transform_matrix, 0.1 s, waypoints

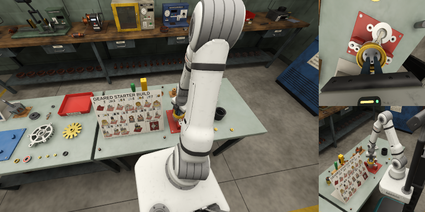R 391 -107 111, 0 0 -100, -92 -40 0, 10. Base. Head -15 53. Camera -5 131 782, 58 -16 -80, -26 -97 0
matrix: 0.397 -0.918 0.001 0.391 -0.918 -0.397 0.002 -0.107 -0.001 -0.002 -1.000 0.111; gripper: 0.010
base: 0.000 0.000 0.000
head: -0.261 0.926

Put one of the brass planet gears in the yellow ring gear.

matrix: 0.391 -0.920 0.006 0.398 -0.920 -0.391 0.001 -0.119 0.001 -0.006 -1.000 0.161
head: -0.259 0.925
